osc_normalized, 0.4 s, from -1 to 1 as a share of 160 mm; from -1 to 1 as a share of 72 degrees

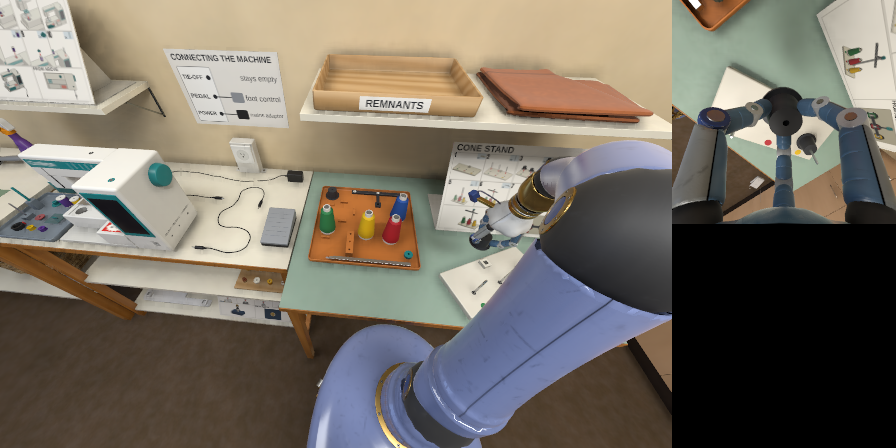R 440 -196 960, 22 0 -98, 45 -89 10, 32, tips 0 -23 146, 21 12 146, -22 12 146. Base. Camera 16 160 1469, 64 7 -77, 11 -99 0

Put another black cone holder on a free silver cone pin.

[-0.256, -0.497, -0.065, 0.003, 0.003, 0.003, 0.75, 0.000, -0.018, 0.005, 0.019, 0.011, 0.010, -0.019, 0.009, 0.009, 0.000, 0.000, 0.000]
